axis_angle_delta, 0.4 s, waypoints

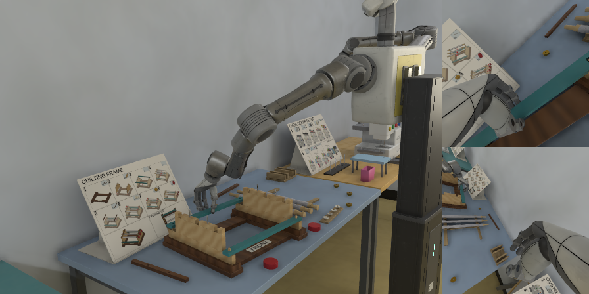R 533 -426 533, -1 0 -100, 77 64 -1, 31, tips 15 27 134, 25 74 136, 6 74 136, -11 74 131. L 553 476 92, -14 3 -99, -99 2 14, 26, tips 15 -26 134, 25 -68 135, 6 -68 135, -11 -67 132. Base. Camera -686 1620 739, 69 -69 -22, -71 -71 -3

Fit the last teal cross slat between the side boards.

right position: 0.0 0.0 0.0; rotation: 0.99 -0.11 0.04 0.1; gripper: 3.1; thumb: 0.0 -0.1 0.0; index: 0.0 0.0 0.0; middle: 0.0 -0.1 0.0
left position: 0.0 0.0 -1.0; gripper: 1.1; thumb: -0.3 -1.7 -0.4; index: -0.1 1.0 -0.3; middle: 0.0 0.5 -0.2; ring: 0.0 0.4 -0.1
base: 0.0 0.0 0.0
